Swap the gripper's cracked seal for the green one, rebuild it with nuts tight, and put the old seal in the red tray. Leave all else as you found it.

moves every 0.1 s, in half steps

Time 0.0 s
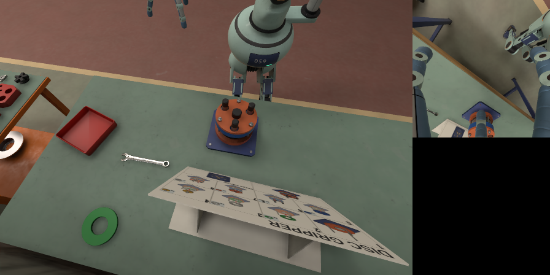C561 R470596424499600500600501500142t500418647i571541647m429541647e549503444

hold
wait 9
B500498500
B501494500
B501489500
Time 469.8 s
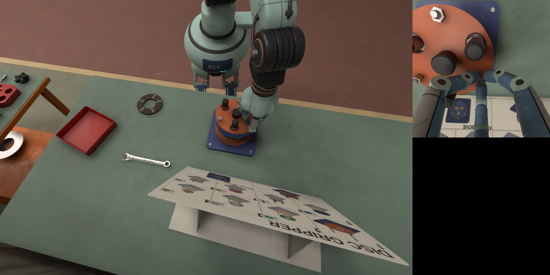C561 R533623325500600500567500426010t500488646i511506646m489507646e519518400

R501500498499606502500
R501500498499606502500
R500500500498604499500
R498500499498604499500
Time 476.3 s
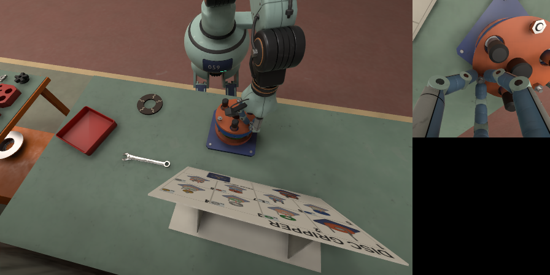C561 R533623325500600499501501600012t500486647i511506647m488507647e519518400

R501502498500508500500i494497496
R500500500500542500500t500504499i496498498m505497498
R500500500500582500500
R500500500499600502500m505496497
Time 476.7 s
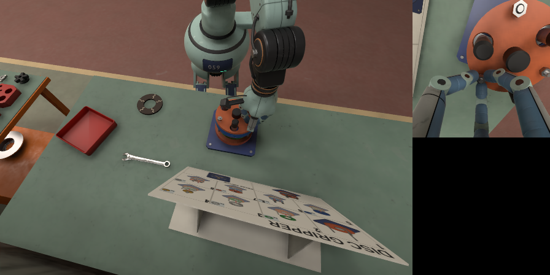C561 R533623324500600499542500591010t500487647i511506647m489507647e519518400

R500500500499604502500t500504498i495498497m505496497
R500500500500604500500i494498497m506495497
R500500500500604500500t500504498m505495497
R500500500500606500500i494499497
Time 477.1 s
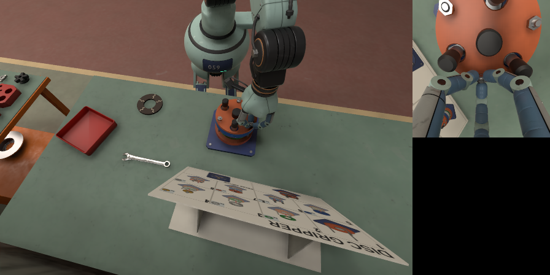C561 R533623324500600499594500535009t500487647i511506646m489507647e519518400

R500500500500604500500
R498500499500604500500
R500500500500604500500
R500500500500604500500
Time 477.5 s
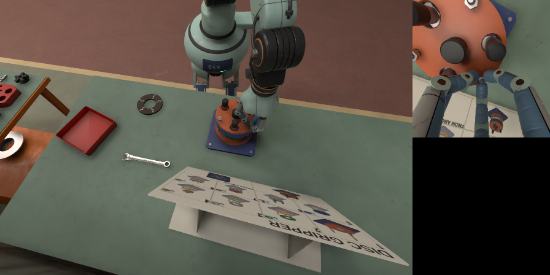C561 R533623324500600499591499459009t500488647i511506646m489507647e519518400

R500500500500606500500
R500500500500604500500
R500500500500604500500
R500500500500604500500
